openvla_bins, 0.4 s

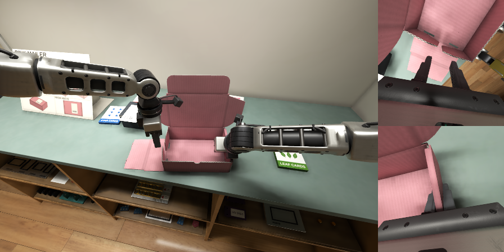R 143 89 601, 1 26 96, 100 2 -2, 10. L -111 45 531, 0 72 69, 19 68 -71, 40. Base. Head 3 44. Camera 1299, 0 -73 -69

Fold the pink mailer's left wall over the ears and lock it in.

128 128 128 128 128 128 22 77 131 130 129 37 43 1 128 128 128 128 128
